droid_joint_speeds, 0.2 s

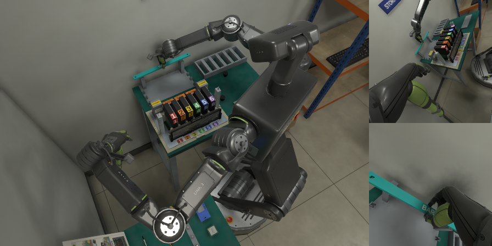R joints 93 8 -116 58 -113 61 -95, 668 -81 100, 0 0 -100, 93 -38 0, 9, tips 15 30 124, 16 64 125, 6 45 62, -10 42 56, -22 41 51. L joints 134 97 -114 98 -61 89 127, 347 447 270, -1 -1 -100, -49 87 -1, 96, tips 15 12 123, 21 -106 124, 4 -106 125, -13 -107 122, -28 -104 102. Torso joints 463. Base. Camera -106 602 1136, 36 -39 -85, -76 -65 -2

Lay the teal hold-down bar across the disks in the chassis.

[0.40, 0.22, 0.01, 1.15, -0.10, 0.47, 0.71, 1.00, 0.000, 0.000, 0.000, 0.000, 0.000, 0.000, 0.000, 0.000, 0.000, 0.000, 0.000, 0.000, 0.000, 0.000, 0.000, 0.00, 0.00, 0.00, 0.00, 0.00, 0.00, 0.00, 0.00, 0.000, 0.000, 0.000, 0.000, 0.000, 0.000, 0.000, 0.000, 0.000, 0.000, 0.000, 0.000, 0.000, 0.000, 0.000, 0.000, 0.000, 0.000, 0.00]
